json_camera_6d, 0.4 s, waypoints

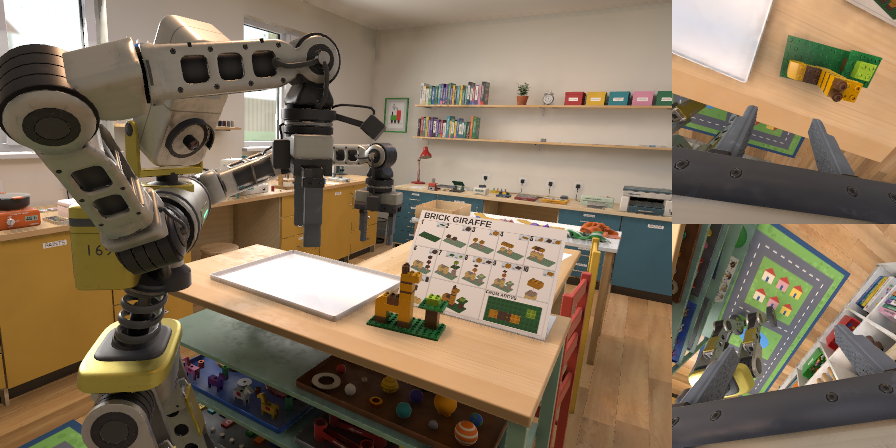R -40 3 602, -4 98 21, 18 21 -96, 110. L 102 36 1145, -4 98 21, 90 13 -42, 60. Base. Camera 514, 4 -98 -21
{"right": {"position": [-0.040, 0.003, 0.602], "rotation": [0.983, -0.003, 0.185, 0.181, 0.214, -0.960], "gripper": 0.110}, "left": {"position": [0.102, 0.036, 1.145], "rotation": [0.434, -0.175, 0.884, 0.900, 0.130, -0.417], "gripper": 0.060}, "base": [0.000, 0.000, 0.000]}

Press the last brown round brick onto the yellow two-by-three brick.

{"done": true}
